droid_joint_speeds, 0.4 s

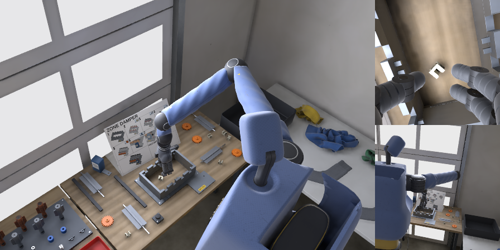R joints 92 41 -119 111 -63 -10 2, 666 -230 100, 2 -1 -100, -91 41 -2, 34, tips 0 -28 176, 15 28 178, -15 28 177. Torso joints 904. Base. Camera -164 689 1736, 42 -55 -72, -76 -64 5

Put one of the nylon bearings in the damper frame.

[-0.10, 0.01, 0.10, 0.04, -0.05, -0.20, 1.31, 0.76, 0.000, -0.002, 0.000, 0.000, 0.002, 0.001, 0.000, -0.003, 0.001, -0.001, 0.000, 0.000, 0.000]
